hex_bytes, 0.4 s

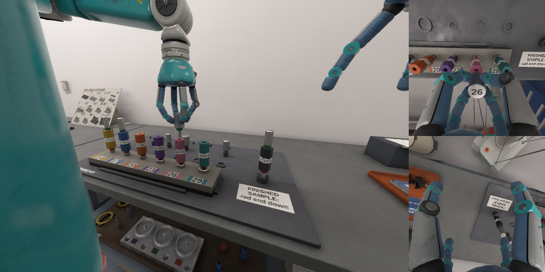R 231 -14 160, 0 100 0, -64 0 77, 126, tips 0 -73 123, 72 0 123, 0 72 123, -72 0 123. L -62 60 334, 0 100 -2, 90 1 44, 20, tips 0 16 122, 16 0 122, 0 -18 122, -18 0 122. Base. Head 50 18. Camera 1080, 0 30 95, 100 0 0

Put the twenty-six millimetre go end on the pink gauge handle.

80080080080080080000080080080080080080080080080080080080080580D852800800800F4B800800800800800800800800800800800800800800800800800
